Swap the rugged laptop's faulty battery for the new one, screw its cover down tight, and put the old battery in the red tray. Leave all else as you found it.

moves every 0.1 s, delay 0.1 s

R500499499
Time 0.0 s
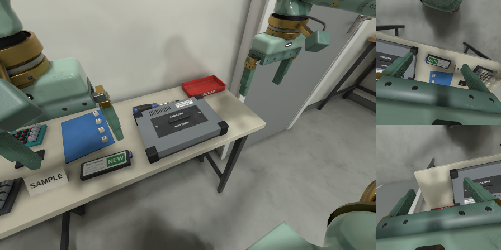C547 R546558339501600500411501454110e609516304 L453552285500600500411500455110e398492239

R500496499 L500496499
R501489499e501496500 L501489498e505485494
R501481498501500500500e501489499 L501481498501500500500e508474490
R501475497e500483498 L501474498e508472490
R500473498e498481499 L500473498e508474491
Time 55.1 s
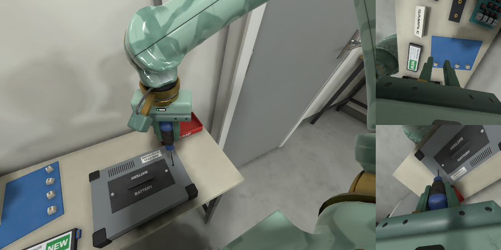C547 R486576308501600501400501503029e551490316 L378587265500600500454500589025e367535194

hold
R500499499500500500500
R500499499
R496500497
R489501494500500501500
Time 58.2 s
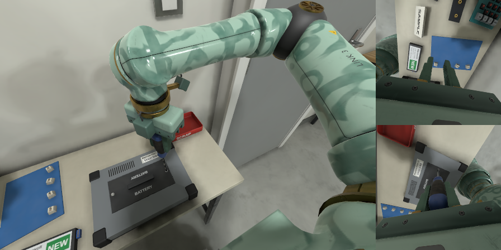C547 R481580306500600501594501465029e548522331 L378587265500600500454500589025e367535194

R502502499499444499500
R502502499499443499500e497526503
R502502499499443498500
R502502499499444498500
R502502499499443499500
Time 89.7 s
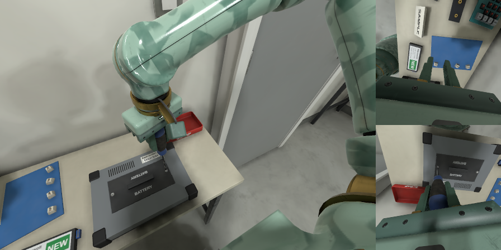C547 R480578306497600505425500434029e547495320 L378587265500600500454500589025e367535194

R501499500500554501500e490484486
R501500500500533500500
R501501500500512500500
R501504500
R500505499
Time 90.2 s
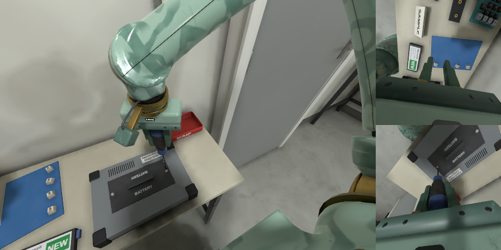C547 R480579307500600506400500503029e543488314 L378587265500600500454500589025e367535194

R500503500
Re501505504
hold
hold
R500503500500475500500
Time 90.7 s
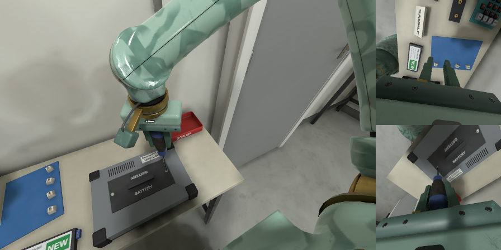C547 R480579307501600506400500504029e543489315 L378587265500600500454500589025e367535194

R499503499500452500500
R500503499500444500500
R500503499500443500500
R500503499500444500500
R500503499500443499500
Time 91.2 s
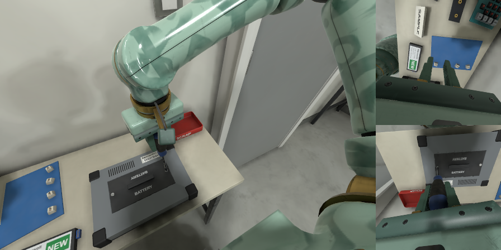C547 R480579306496600505427500432029e548499323 L378587265500600500454500589025e367535194

R501503498500443499500
R501503498500443500500
R502503499500443500500
R502503499500443499500
R502503499500443499500
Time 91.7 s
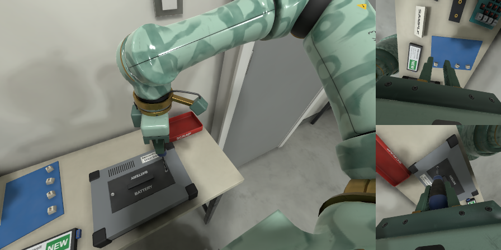C547 R480579306494600499524501403029e551513329 L378587265500600500454500589025e367535194

R502503499500443499500
R502503500500443500500
R503503500500443500500
R502503500500444500500
R502503500500444499500
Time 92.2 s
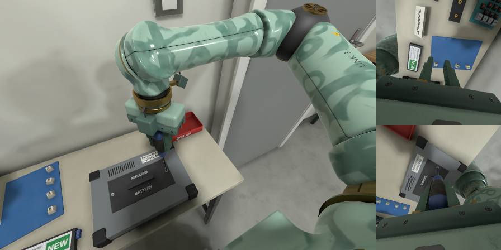C547 R481579305498600495597501475029e550524332 L378587265500600500454500589025e367535194

R502503500500443499500
R502503501500443500500
R502503501500443500500
R502503501500443500500
R501503501500443499500
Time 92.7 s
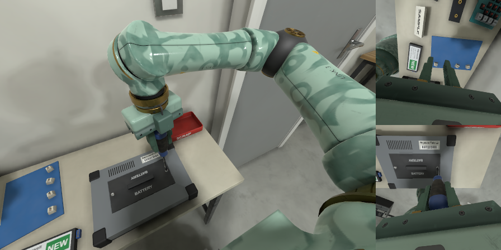C547 R481579306503600496568500573029e547534333 L378587265500600500454500589025e367535194

R501502501500449499500e492521499
R501499501500480500500
R501495500500515501500
R501495499500539500500
R500497498499552500500
